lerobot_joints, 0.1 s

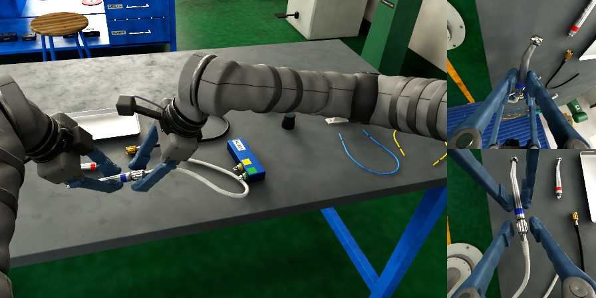R joints 64 27 -63 102 80 -102 39, 624 -48 98, 48 21 -85, 76 -59 28, 29. L joints 75 17 -68 61 -112 93 -121, 655 -5 101, -3 -54 -84, 75 -57 34, 14. Camera 206 290 588, 44 -64 -63, -80 -60 4
{"right_j1.pos": 63.7, "right_j2.pos": 26.7, "right_j3.pos": -62.8, "right_j4.pos": 102.0, "right_j5.pos": 79.8, "right_j6.pos": -101.6, "right_j7.pos": 39.4, "right_grip.pos": 24, "left_j1.pos": 75.1, "left_j2.pos": 16.9, "left_j3.pos": -67.9, "left_j4.pos": 60.9, "left_j5.pos": -112.5, "left_j6.pos": 93.4, "left_j7.pos": -121.3, "left_grip.pos": 11}

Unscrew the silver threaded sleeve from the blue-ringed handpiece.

{"right_j1.pos": 63.7, "right_j2.pos": 26.3, "right_j3.pos": -54.0, "right_j4.pos": 82.2, "right_j5.pos": 110.7, "right_j6.pos": -98.0, "right_j7.pos": 28.4, "right_grip.pos": 24, "left_j1.pos": 75.1, "left_j2.pos": 16.9, "left_j3.pos": -67.9, "left_j4.pos": 60.8, "left_j5.pos": -112.4, "left_j6.pos": 93.5, "left_j7.pos": -121.4, "left_grip.pos": 0}
